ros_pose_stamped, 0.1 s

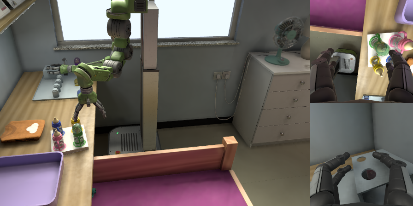R 648 -264 87, 98 -19 -6, -20 -97 -15, 54, tips 18 -35 147, 18 35 147, -18 35 147, -18 -35 147. L 254 569 194, 0 0 -100, 99 13 0, 126, tips 18 74 147, 18 -74 147, -18 -74 147, -18 74 147. Base. Camera 74 1678 977, -12 -83 -54, -99 13 3
right_pose: {position: {x: 0.6483, y: -0.2644, z: 0.0867}, orientation: {x: 0.716, y: -0.125, z: 0.687, w: 0.014}}
right_gripper: {position: 0.0536}
right_thumb: {thumb_x: 0.0185, thumb_y: -0.0348, thumb_z: 0.1465}
right_index: {index_x: 0.0184, index_y: 0.0348, index_z: 0.1466}
right_middle: {middle_x: -0.0184, middle_y: 0.0348, middle_z: 0.1466}
right_ring: {ring_x: -0.0184, ring_y: -0.0347, ring_z: 0.1467}
left_pose: {position: {x: 0.2535, y: 0.5690, z: 0.1936}, orientation: {x: -0.660, y: -0.752, z: 0.000, w: 0.001}}
left_gripper: {position: 0.1261}
left_thumb: {thumb_x: 0.0184, thumb_y: 0.0740, thumb_z: 0.1466}
left_index: {index_x: 0.0184, index_y: -0.0741, index_z: 0.1465}
left_middle: {middle_x: -0.0184, middle_y: -0.0741, middle_z: 0.1465}
left_ring: {ring_x: -0.0184, ring_y: 0.0741, ring_z: 0.1465}
base: {forward: 0.0000, left: 0.0000, turn_left: 0.000}

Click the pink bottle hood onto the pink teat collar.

right_pose: {position: {x: 0.6620, y: -0.2676, z: 0.0860}, orientation: {x: 0.717, y: -0.125, z: 0.686, w: 0.014}}
right_gripper: {position: 0.0532}
right_thumb: {thumb_x: 0.0184, thumb_y: -0.0348, thumb_z: 0.1466}
right_index: {index_x: 0.0184, index_y: 0.0353, index_z: 0.1467}
right_middle: {middle_x: -0.0184, middle_y: 0.0347, middle_z: 0.1467}
base: {forward: 0.0000, left: 0.0001, turn_left: 0.000}
